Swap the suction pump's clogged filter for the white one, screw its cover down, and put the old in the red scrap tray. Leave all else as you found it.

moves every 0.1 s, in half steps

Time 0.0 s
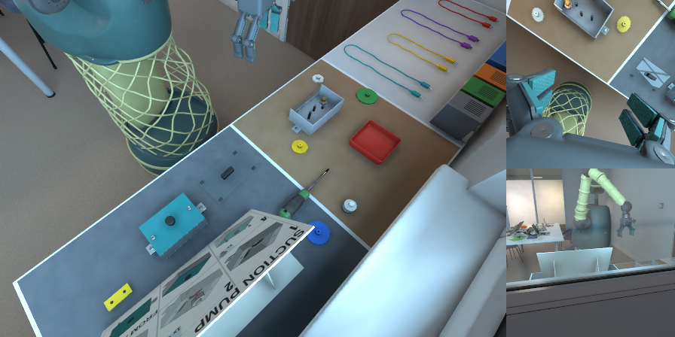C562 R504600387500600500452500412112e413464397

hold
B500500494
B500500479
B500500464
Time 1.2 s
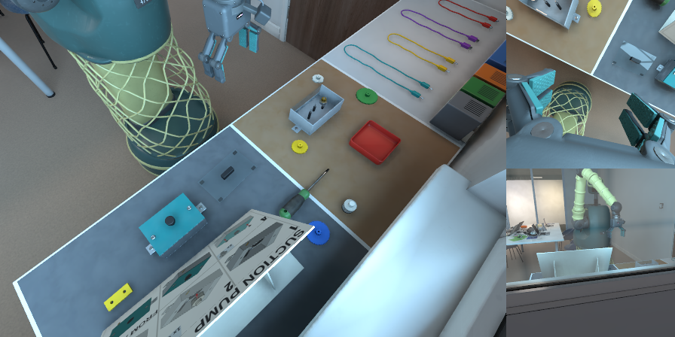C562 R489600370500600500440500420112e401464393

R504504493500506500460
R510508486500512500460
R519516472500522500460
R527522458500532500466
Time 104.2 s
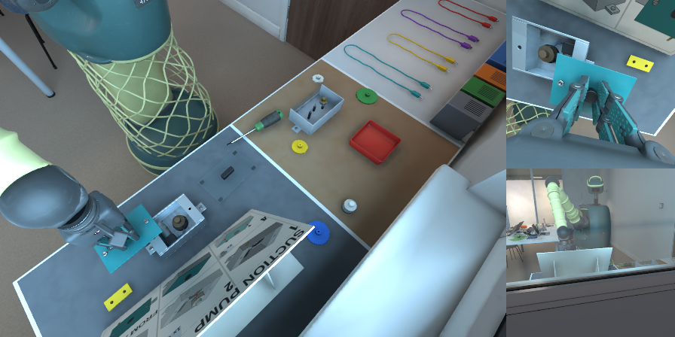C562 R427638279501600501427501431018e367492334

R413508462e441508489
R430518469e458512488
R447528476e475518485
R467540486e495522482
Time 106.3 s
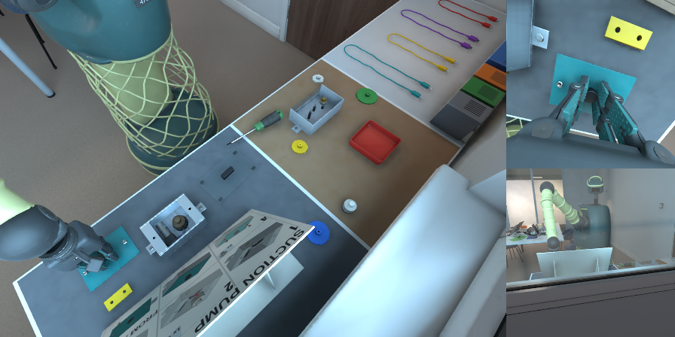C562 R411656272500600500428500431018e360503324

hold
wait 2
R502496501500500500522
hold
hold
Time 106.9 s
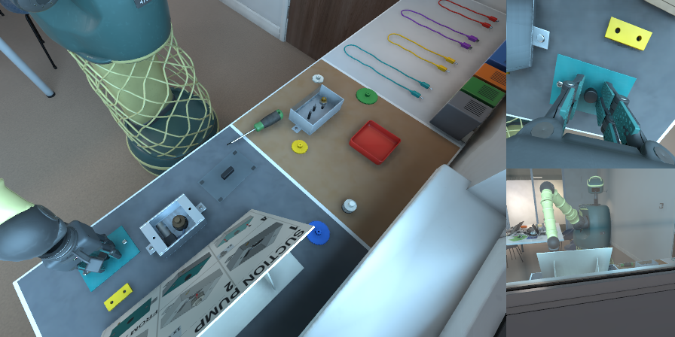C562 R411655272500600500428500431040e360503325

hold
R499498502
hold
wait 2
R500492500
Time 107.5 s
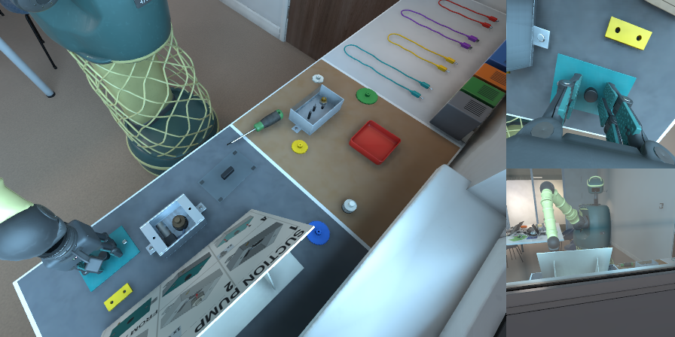C562 R411655272500600500428500431040e360502325

R500484500
R502472501
R503462503500502500500
R508456507500510500500
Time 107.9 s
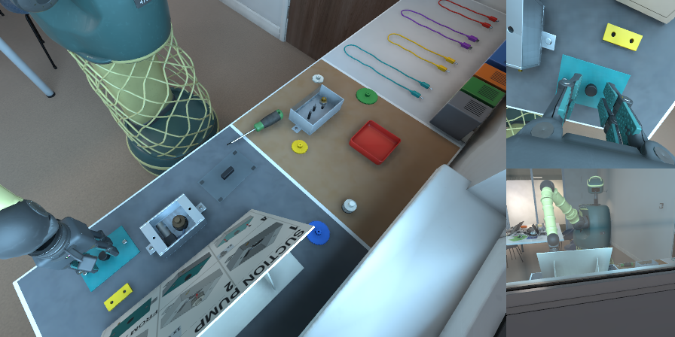C562 R412649272500600500426500432040e358499327

R518454509500520500500
R533460516500536500500
R548468522500554500500
R563482529502570501500e588474534
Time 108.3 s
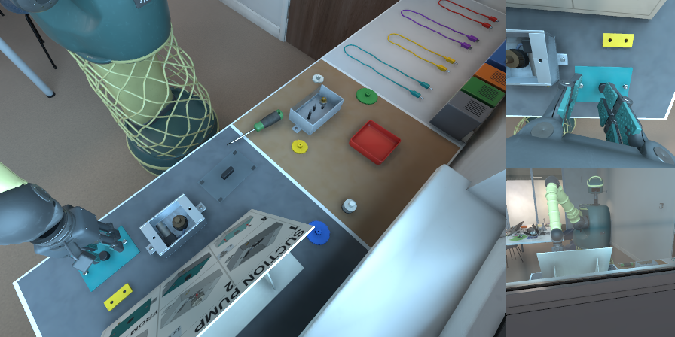C562 R420641276500600500409500459040e366492334

R574492534502580501500e604480536
R579496535500588500500e614484544
R581498538500590500500
R579498537500588500500
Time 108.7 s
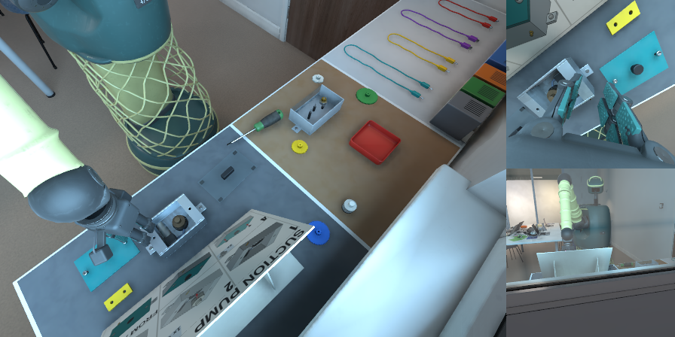C562 R437640284499600500403499524040e391489343

R575498534501584498500
R564498529501572498500
R548498522500556500500
R532498513500538500500
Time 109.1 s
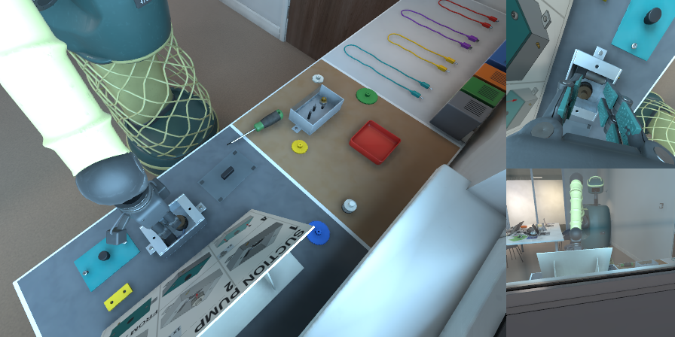C562 R450640289499600500427499568040e411489354

R521498508501522498500
R509500505501510498500
hold
hold
hold
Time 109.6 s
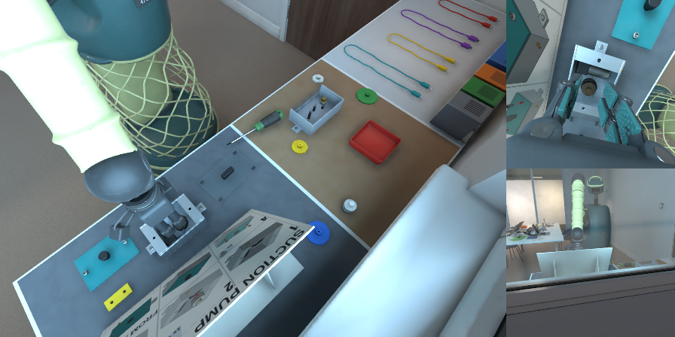C562 R452640290500600500431500573040e415489356

hold
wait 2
R501504502
R505510506
R508520507
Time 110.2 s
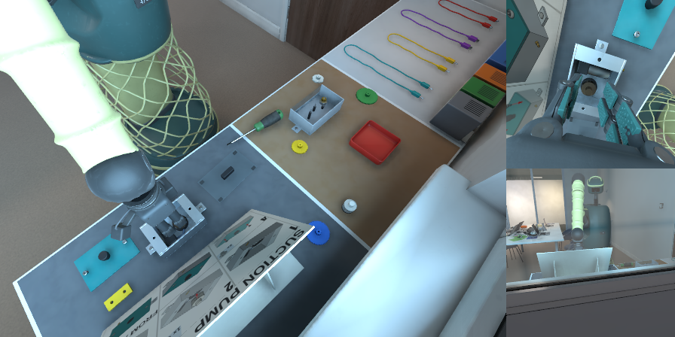C562 R452641290500600500431500573040e415490356

R508528507
R506530508
R506528508
R505520506
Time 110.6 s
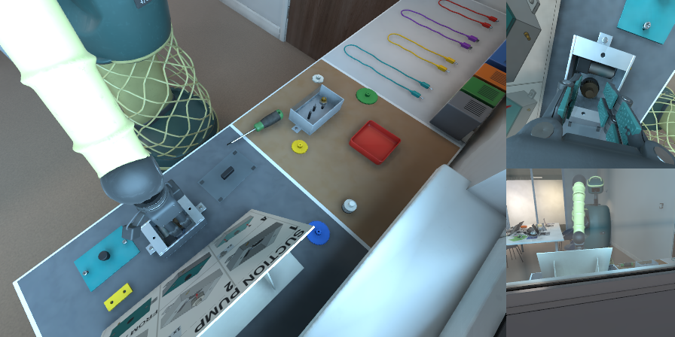C562 R453647292500600500431500573040e418493354

R503510503
hold
hold
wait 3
R500500500500500500460
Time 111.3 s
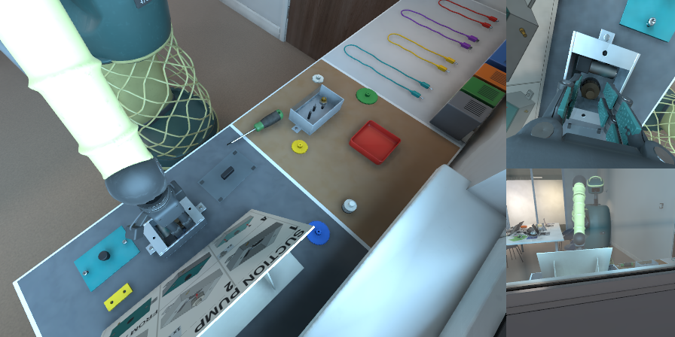C562 R454649292500600500431500573040e419494354

hold
hold
hold
hold
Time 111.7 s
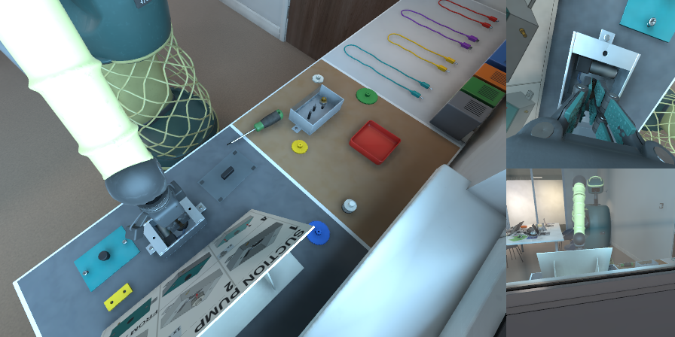C562 R454649292500600500431500573008e419494353

hold
R500496500
R500492500
R501482502e491488504
R501470502
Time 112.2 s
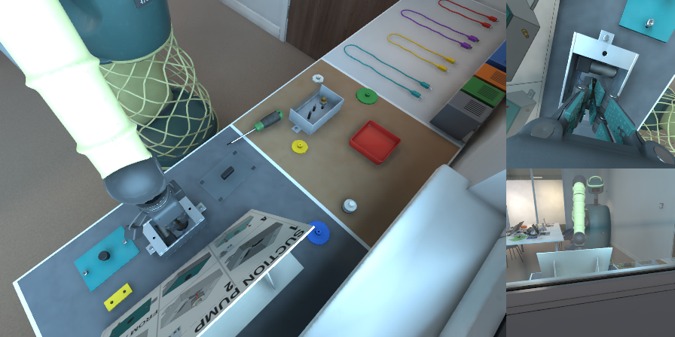C562 R454647292500600500431500573008e418493354

R500458500
R500448500
R503444503
R510446507500498500500
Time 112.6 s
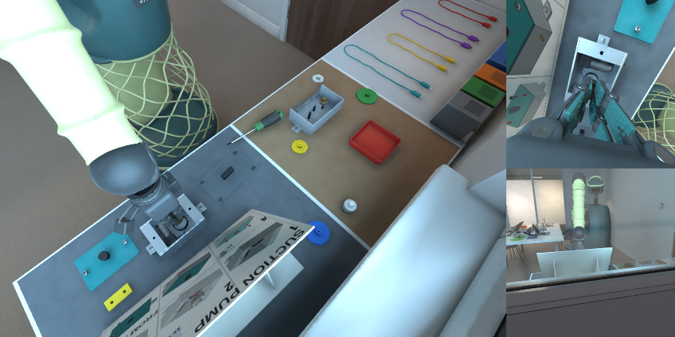C562 R454637292500600500431500573008e415487359

R523454515499494502500
R539464524499490502500
R558476536500486500500
R576486547500482500500
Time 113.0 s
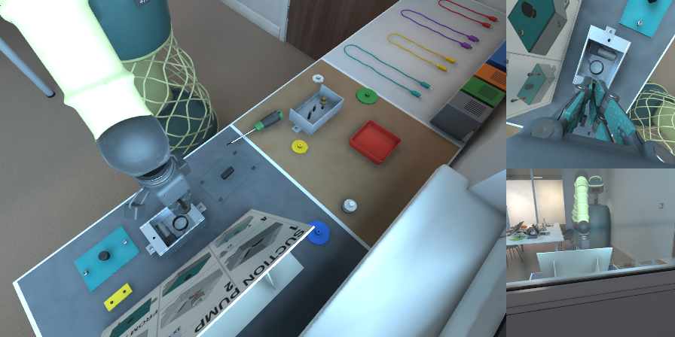C562 R462629297500600500426500568008e417483366

R584494554500480500500e532504526
R592498558500480500500
R591500560502478499500
R591500560502478499500
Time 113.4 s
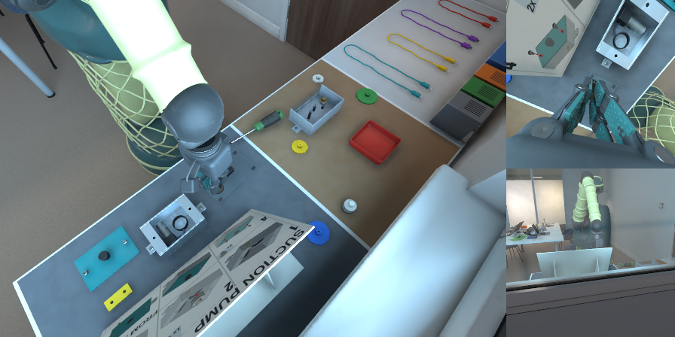C562 R481628309499600500417499555008e425485372

R593500558501478498500
R593500560501478498500
R593500560501478498500
R592500558500478500500
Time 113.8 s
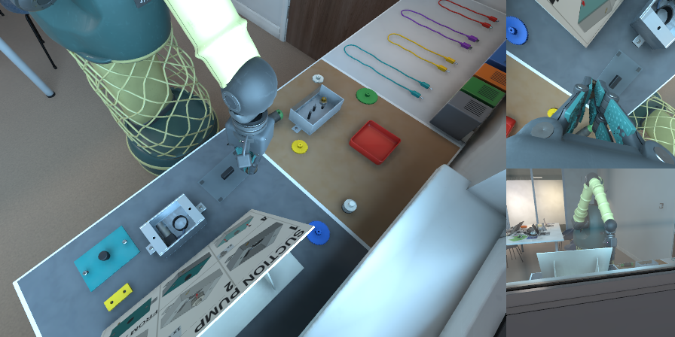C562 R502628322500600500409500541008e435488379

R588502555500478500500e536524519
R583508553501480498500
R568518545501484498500
R555530535501488498500
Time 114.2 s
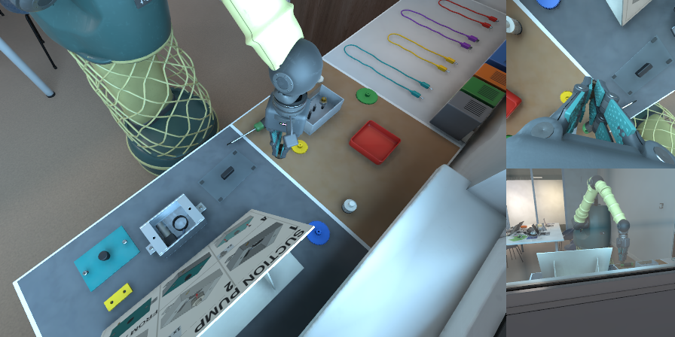C562 R520629333499600500404499527008e443494383

R537544523501492498500
R518556509501494498500
R505560504
R501554502
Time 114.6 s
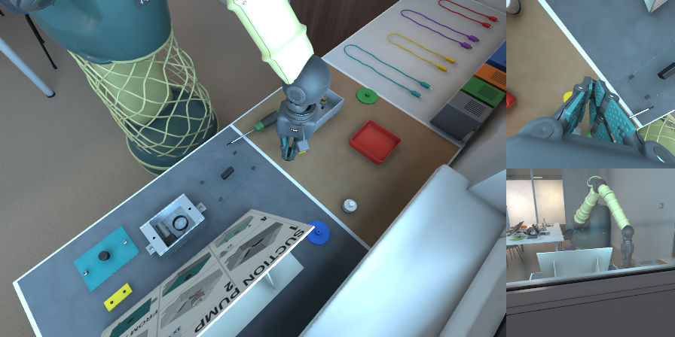C562 R525641336500600500402500522008e450502381

R501542502
R499532502
R500520500
R500508500
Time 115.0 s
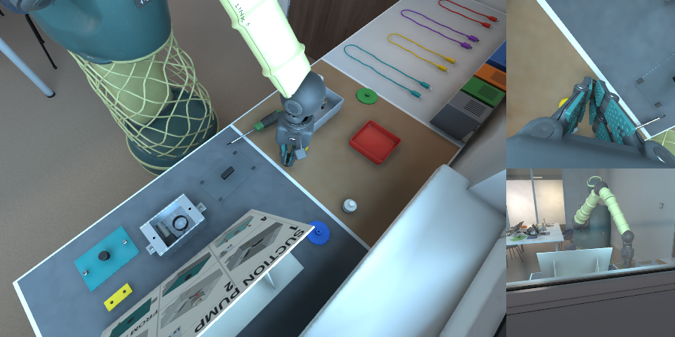C562 R525649336500600500402500522008e453506380

R500502500
hold
hold
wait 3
R500504500
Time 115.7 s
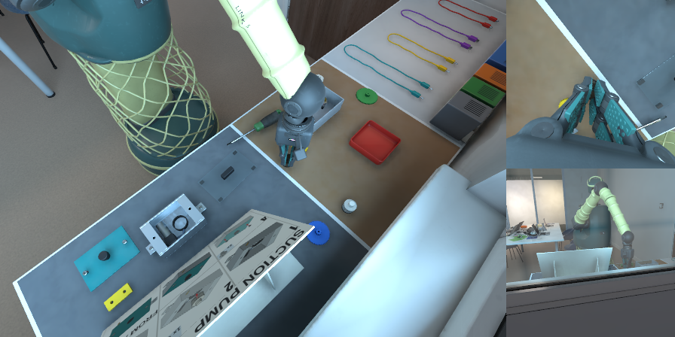C562 R525649336500600500402500522008e453506380

R500508500
R499508502
R499508502
R500500500
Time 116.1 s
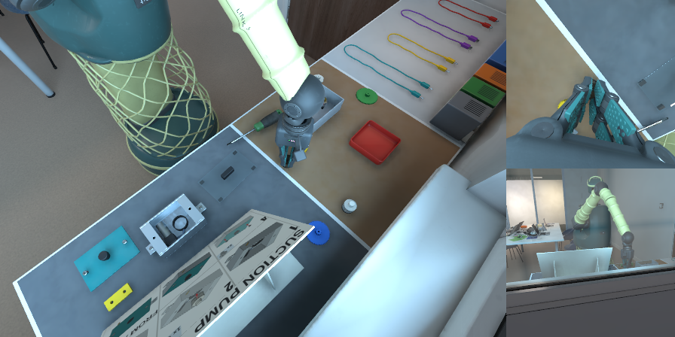C562 R525650336500600500402500522008e453507380

hold
R500500500
hold
hold
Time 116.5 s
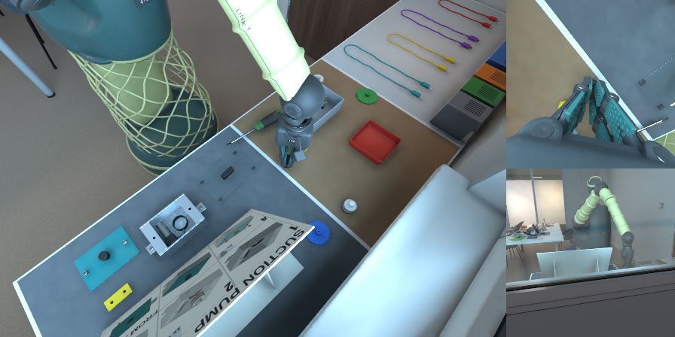C562 R525650336500600500402500522008e453507380

hold
R500500500500500500532
hold
hold
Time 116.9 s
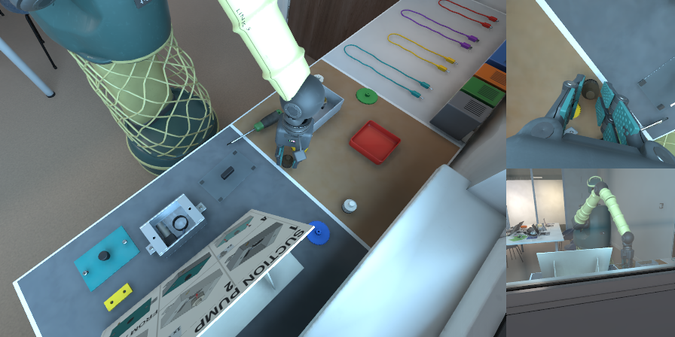C562 R525650336500600500402500522040e453507380

R499498502
hold
hold
R500500500
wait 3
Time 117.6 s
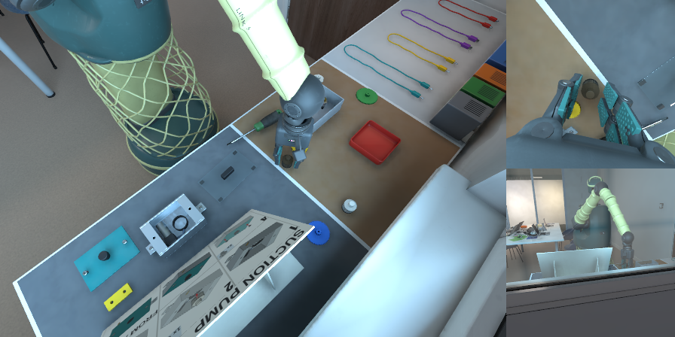C562 R525650336500600500402500522040e453507380

R500494500
R500488500
R500476500
R500464500
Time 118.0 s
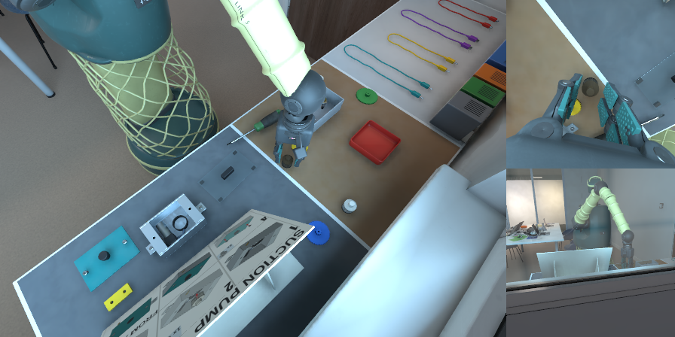C562 R525646336500600500402500522040e452505381

R505456497498496501500
R511452491495490503500
R525458480491480502500
R537466467485470502500
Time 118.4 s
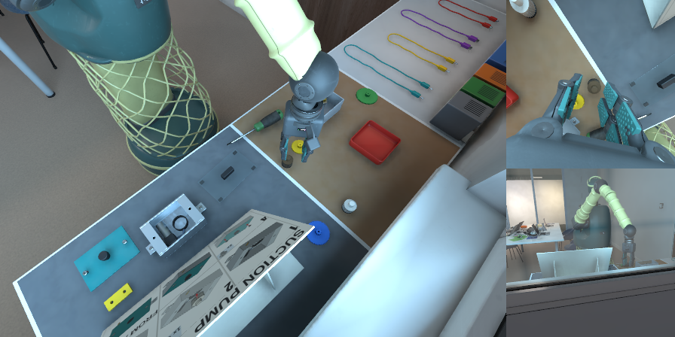C562 R529637333500600495401500511040e451502383

R551478454479458500500
R564488446475448499500
R572496440472442496500
R575500434469438491500
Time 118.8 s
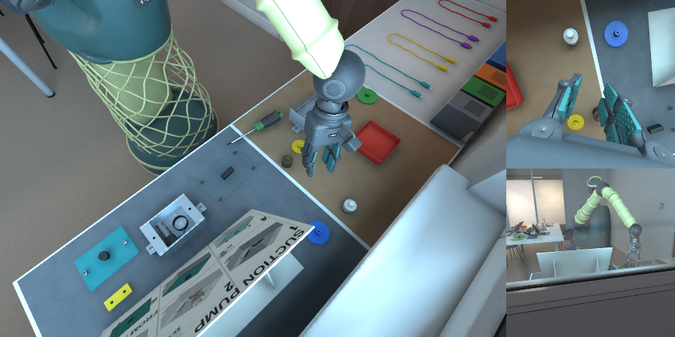C562 R543634320506597477404500472040e455507384

R575500436470440487500
R571500441473444486500
R560500453479452486500
R547498461483462487500
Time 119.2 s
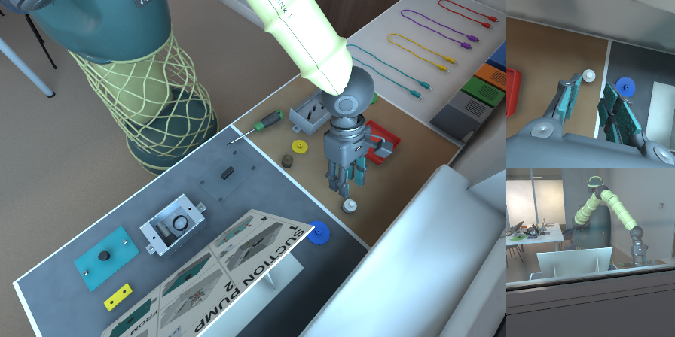C562 R557634308525591467422499438040e456513377

R531498473488474490500
R518500487493484494500
R510500495497492495500
hold
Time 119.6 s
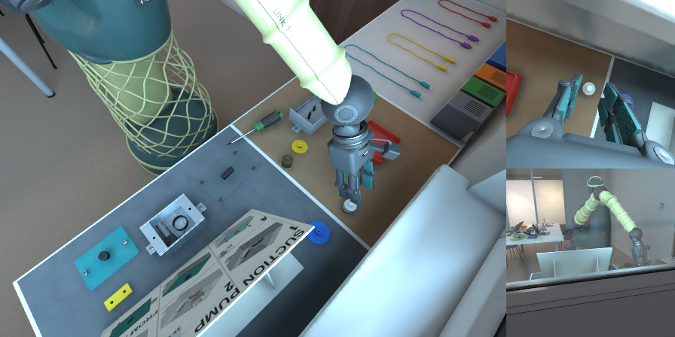C562 R560634306532588467429500430040e455515373

hold
hold
hold
R501504498
R502510494
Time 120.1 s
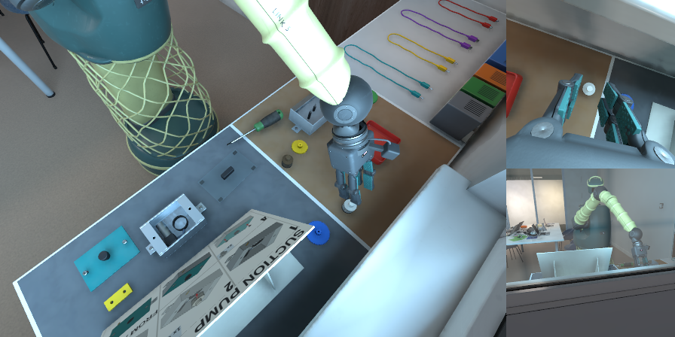C562 R560635305533588466429500430040e455515372

R505520491
R508530488e507526483
R512538487
R515540485
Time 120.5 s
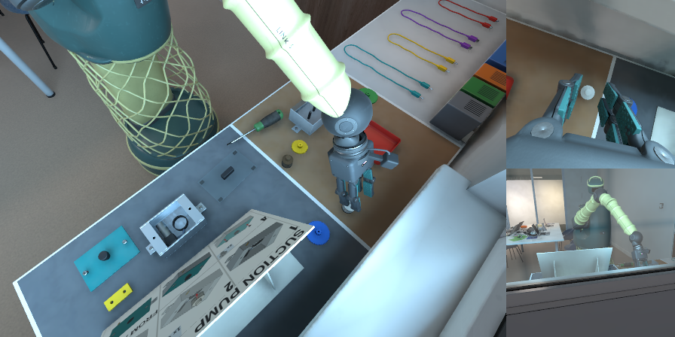C562 R562641303533588467429500430040e457521369

R512536487
R509526490
R506516493
R503508497
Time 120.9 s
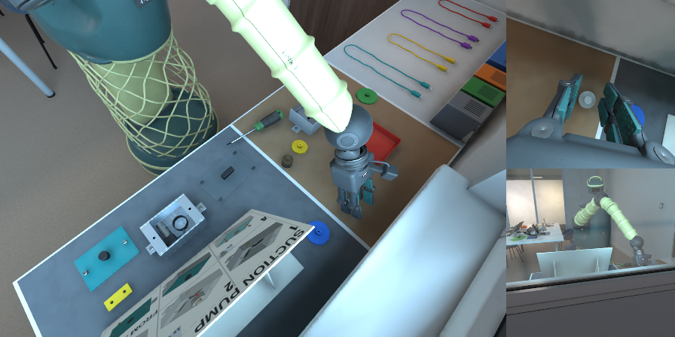C562 R564647300533588467429500430040e460527367

hold
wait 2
R500500500
hold
hold
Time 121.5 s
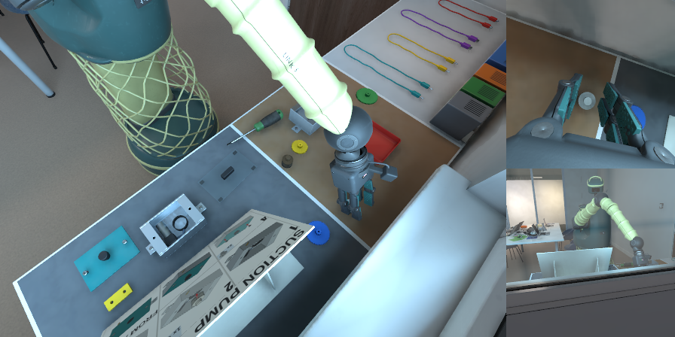C562 R564647300533588466429500430040e460527367

hold
R499498502500500500460
hold
R500500500
hold
R500500500
hold
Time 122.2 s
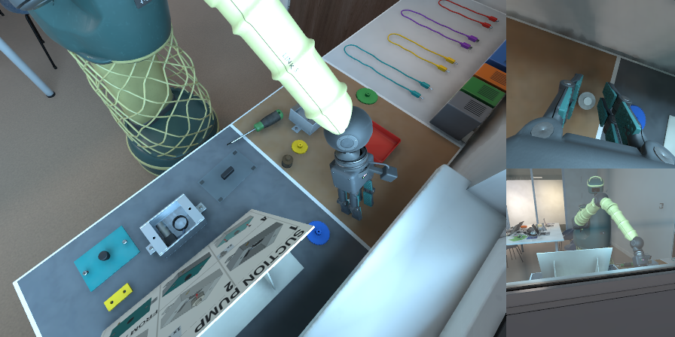C562 R565648300533588467429500430030e460527367

hold
hold
hold
Re491500487
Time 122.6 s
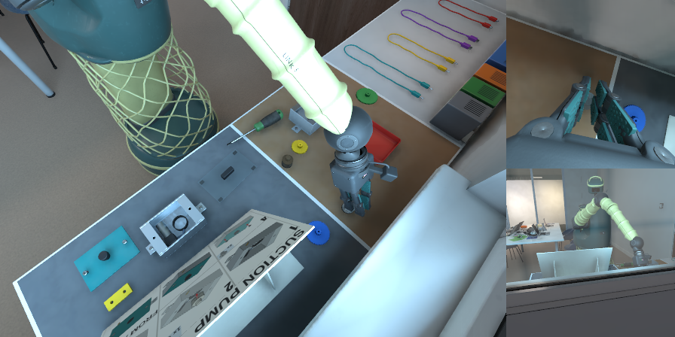C562 R565647300533588467429500430012e460527367

Re483502472
Re480504467
Re480504467
Re479506465
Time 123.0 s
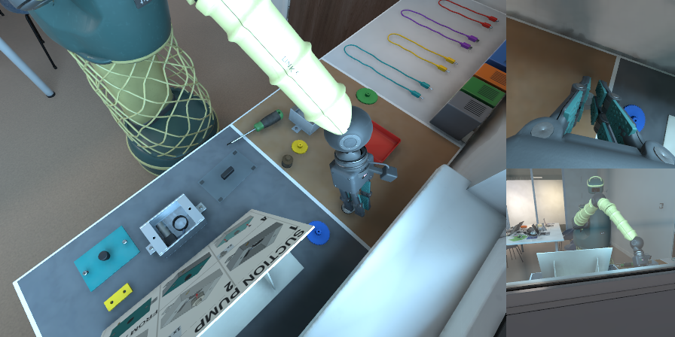C562 R564648300533588466429500430012e456528361

Re479508465
R500496500e478508467
R498492501e485498481
R496486507e491488495
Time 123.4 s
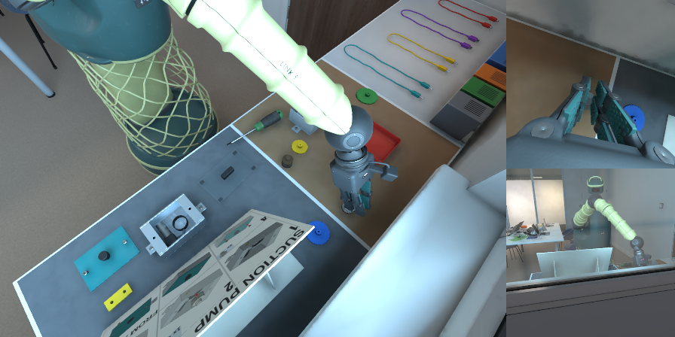C562 R564647300533588466429500430012e452529355

R492474512
R487464515
R482450518
R475446520
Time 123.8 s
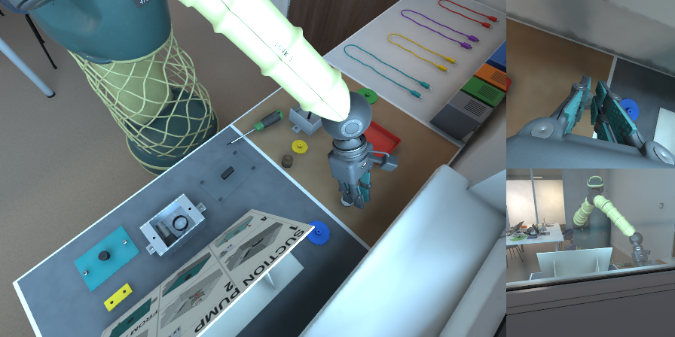C562 R562640303533588466429500430012e449521357

R467446522499504502500
R456452523499510502500
R441462523500520500500
R427474523502528501500e484438556
